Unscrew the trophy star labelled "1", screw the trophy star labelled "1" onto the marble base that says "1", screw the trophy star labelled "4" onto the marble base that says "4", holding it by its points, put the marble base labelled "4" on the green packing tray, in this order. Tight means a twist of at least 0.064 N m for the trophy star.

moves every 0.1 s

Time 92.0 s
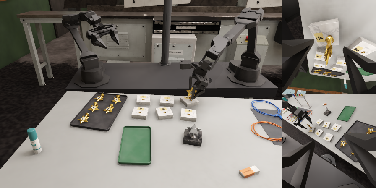C529 R466570487553559439423504437066 L557618459462593504498503400066

L498477497497499505460
L499477497496499504460
L499478498496499504474
hold
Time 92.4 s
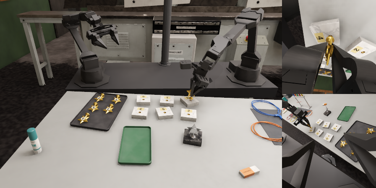C529 R466570487553559439423504437066 L557618459462592503498503400010

L498478498
L501486500498500502500
L505501504501501498500
L506505506501498497500
L503499505501492499500
L502494505500486499500
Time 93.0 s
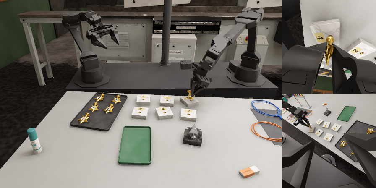C529 R466570487553559439423504437066 L557618459462592502503504400010

L501492504500482500500
L501492503500480500500
L500492503499479500500
L500492502499479500500
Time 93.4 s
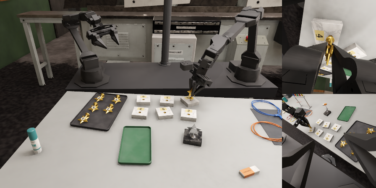C529 R466570487553559439423504437066 L557618459464593494527505404010

L500492502499479501500
L500491502500479501500
L500491502500479501500
L500491502500479500500
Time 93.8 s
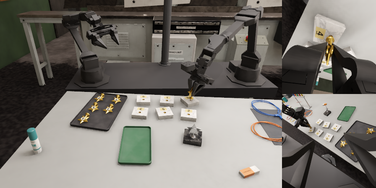C529 R466570487553559439423504437066 L557618459467593487550506413010

L500491502499479500500
L500491502499478500500
L500491502499478500500
L500493502499480500500
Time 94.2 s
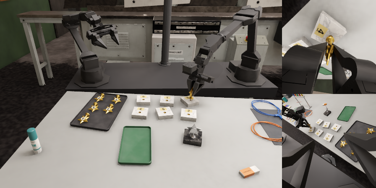C529 R466570487553559439423504437066 L558619459473594480570505429010

L499496501500482500500
L498493500500486500500
L497486499499492501500
L495476498497497503500
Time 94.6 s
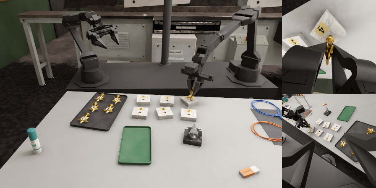C529 R466570487553559439423504437066 L558618459477595477580505440010

L493466498496500504500
L493458497496501506500
L493453496
L493453496495501507500
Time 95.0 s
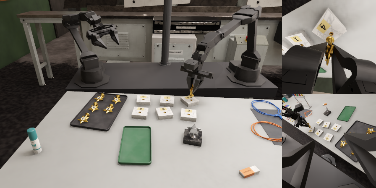C529 R466570487553559439423504437066 L558614460476594477580505440010

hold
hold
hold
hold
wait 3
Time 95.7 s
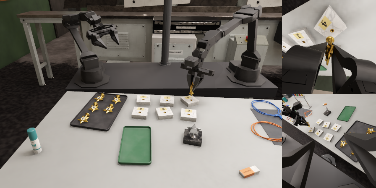C529 R466570487553559439423504437066 L557612459476594476580505440010

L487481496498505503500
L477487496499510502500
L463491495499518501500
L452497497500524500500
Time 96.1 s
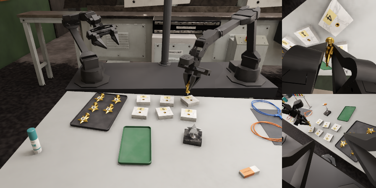C529 R466570487553559439423504437066 L551611458473594479572505430009

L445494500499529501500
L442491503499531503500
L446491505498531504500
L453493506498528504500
